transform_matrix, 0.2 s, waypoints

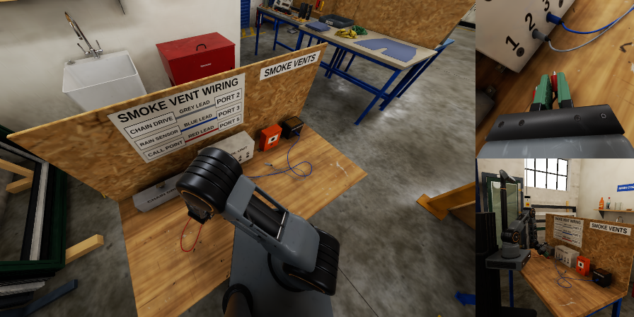R 328 289 53, 78 -21 -59, -22 -97 5, 12. Base. Head 6 54. Camera 12 174 754, 58 6 -81, 10 -99 0
matrix: 0.581 -0.221 0.783 0.328 -0.089 -0.974 -0.209 0.289 0.809 0.052 -0.586 0.053; gripper: 0.012
base: 0.000 0.000 0.000
head: 0.100 0.949

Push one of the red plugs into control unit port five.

matrix: 0.570 -0.059 0.819 0.359 0.063 -0.991 -0.115 0.265 0.819 0.117 -0.562 0.065; gripper: 0.000
head: 0.098 0.947
